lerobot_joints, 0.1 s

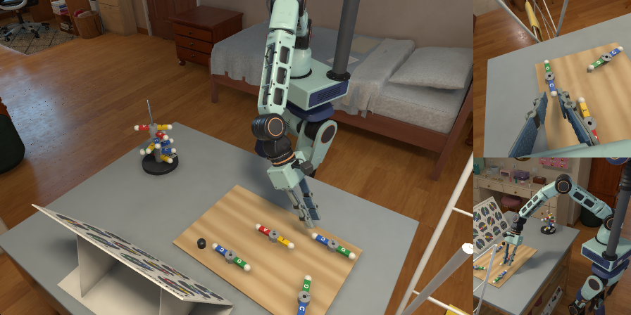R joints -43 52 0 87 51 39 73, 391 519 924, -18 50 -85, 94 33 0, 26. Torso joints 434. Base. Camera 892 942 1641, -42 -66 -63, -84 55 -2
{"j1.pos": -42.5, "j2.pos": 51.9, "j3.pos": 0.2, "j4.pos": 87.2, "j5.pos": 50.7, "j6.pos": 39.1, "j7.pos": 73.4, "grip.pos": 19, "t1.pos": 433.9, "forward.pos": 0.0, "left.pos": 0.0, "turn_left.pos": 0.0}

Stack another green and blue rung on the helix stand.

{"j1.pos": -43.3, "j2.pos": 53.7, "j3.pos": 0.7, "j4.pos": 85.9, "j5.pos": 51.3, "j6.pos": 37.7, "j7.pos": 73.6, "grip.pos": 19, "t1.pos": 434.0, "forward.pos": 0.2, "left.pos": 0.0, "turn_left.pos": 0.0}
